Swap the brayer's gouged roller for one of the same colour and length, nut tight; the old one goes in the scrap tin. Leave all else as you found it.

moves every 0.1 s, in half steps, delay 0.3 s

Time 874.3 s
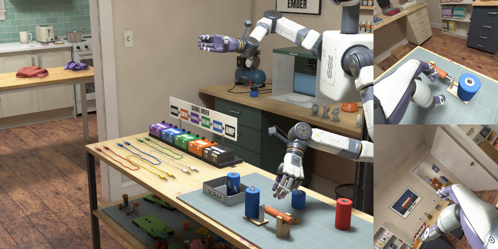C516 R532568786457493410411486544096t515488623i521606624m504606625r487607622l472604602e612557887 L581681642464593500496499600038t515480624i524427625m506427625r490460565l479461559e678656668

L537530485502494465500
L532534487502494470500
L525536491501496477500
L515532494500498487500
L507524496
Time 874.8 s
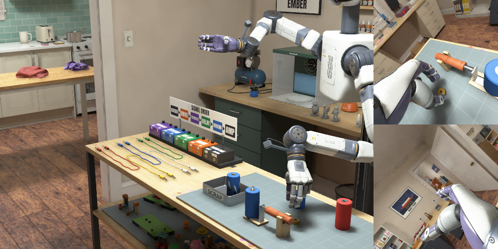C516 R532568786457493410411486544096t515488623i521606624m504606625r487607622l472604602e612557887 L591688638494600500491500600040t515480624i524426625m506426625r490460566l478461560e675654664

L502514499
hold
hold
hold
L500508500
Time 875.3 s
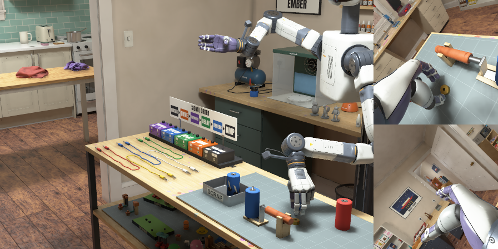C516 R532568786457493410411486544096t515488623i521606624m504606625r487607622l472604602e612557887 L594694637500600500490500599040t515480624i524426625m506426625r490460566l478461560e674654665

L501518502
L501530502
L502538499t500499500i500501500
L502538499t500494499i500502499m500502499r500500499l501500499
L502530499t500497500i500504500m500503500l501500500
L500520500500500500500t500495500i500502500m500503500l500500499
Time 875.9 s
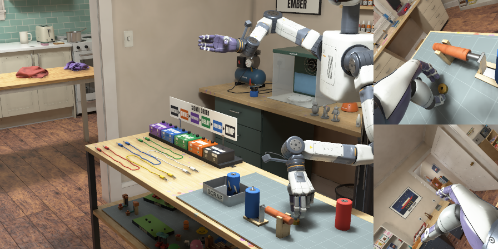C516 R532568786457493410411486544096t515488623i521606624m504606625r487607622l472604602e612557887 L594700637500600500490500599039t515480624i524426625m506426625r490460566l478461560e675655666

L500512500t501490498i499504499m500505499r500500497l500500498
Lt500499500i500501500m500501500r500500501l500500501
Lt500503500r500500501l500500501
Lt499500501i501502501m500503501
Li500503501
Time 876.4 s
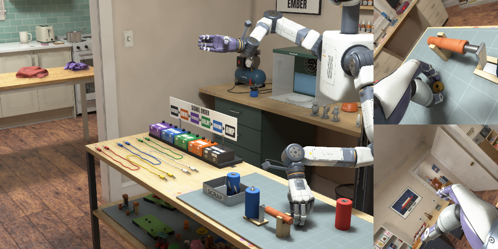C516 R532568786457493410411486544096t515488623i521606624m504606625r487607622l472604602e612557887 L594703637500600500490500599026t516471623i523430624m506431624r490460564l479461558e675656668

Li500504500m500505500
Lt500499500m500501500
Lt500496499i500503499m500502499r500500499l501500499
Lt501492498i499503499m500503498r500500497l501500497
Li499503499m500504498
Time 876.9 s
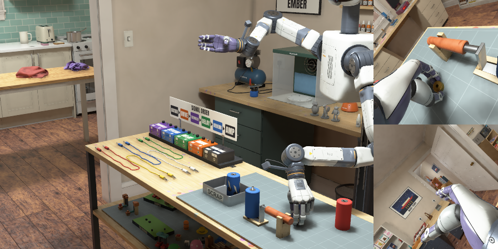C516 R532568786457493410411486544096t515488623i521606624m504606625r487607622l472604602e612557887 L594703637500600500490500599024t515473624i524433625m506433626r490460566l478461560e675656668

L500496500t501491498i499504499m500504499r500500497l501500497
L500488500r500500497l501500497
L496468502t500490498i500505499m500505499e493492488
L488448504i500506498m500506498r500500497l500500498
L470432507t500489497r500499497l500500498
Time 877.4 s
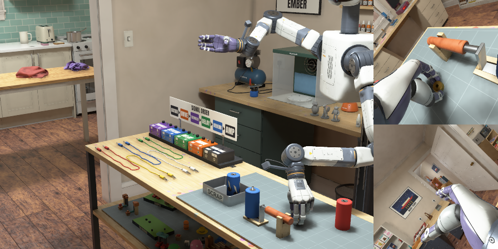C516 R532568786457493410411486544096t515488623i521606624m504606625r487607622l472604602e612557887 L594703637500600500490500599022t515471624i523434625m506434625r490460562l479461556e675656668

L450424513t501488497i499507499m499507498
L428422518t501486496i499507499r500499498l500499498
L415428523r500499498
L410432523t501485495i499508498m500508497
L413436524r499499499l500499499e398478505
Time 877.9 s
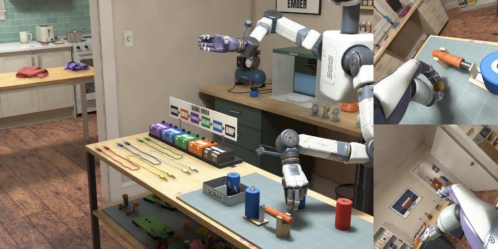C516 R532568786457493410411486544096t515488623i521606624m504606625r487607622l472604602e612557887 L585687639499600500490500599021t515470624i524435625m506435625r490459558l479461553e665654665

L417438524e404474506
L419444523e408472511
L437464518r500499499l500499499
L456486512
L478504505
